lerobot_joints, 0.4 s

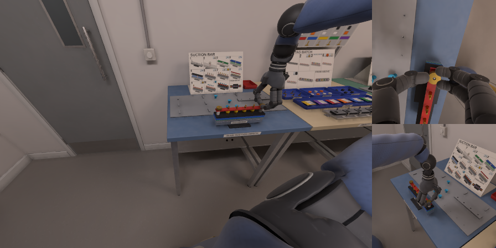R joints 12 129 -17 119 -70 33 -52, 445 -667 87, -5 1 -100, -97 25 5, 13, tips 0 -21 158, 15 12 159, -15 16 160. Torso joints 459. Base. Camera 128 -48 428, 69 -36 -63, -47 -88 0
{"j1.pos": 12.0, "j2.pos": 129.3, "j3.pos": -17.3, "j4.pos": 118.9, "j5.pos": -70.3, "j6.pos": 33.2, "j7.pos": -51.9, "grip.pos": 8, "thumb_x.pos": 0.0, "thumb_y.pos": -21.0, "thumb_z.pos": 157.6, "index_x.pos": 15.2, "index_y.pos": 12.1, "index_z.pos": 159.2, "middle_x.pos": -15.2, "middle_y.pos": 16.2, "middle_z.pos": 160.0, "t1.pos": 458.6, "forward.pos": 0.0, "left.pos": 0.0, "turn_left.pos": 0.0}

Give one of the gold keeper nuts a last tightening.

{"j1.pos": 12.0, "j2.pos": 129.1, "j3.pos": -17.2, "j4.pos": 118.8, "j5.pos": -70.5, "j6.pos": 33.3, "j7.pos": -49.9, "grip.pos": 0, "thumb_x.pos": 0.0, "thumb_y.pos": -5.2, "thumb_z.pos": 148.8, "index_x.pos": 15.2, "index_y.pos": 2.1, "index_z.pos": 154.2, "middle_x.pos": -15.2, "middle_y.pos": 0.3, "middle_z.pos": 151.0, "t1.pos": 458.7, "forward.pos": 0.0, "left.pos": 0.0, "turn_left.pos": 0.0}
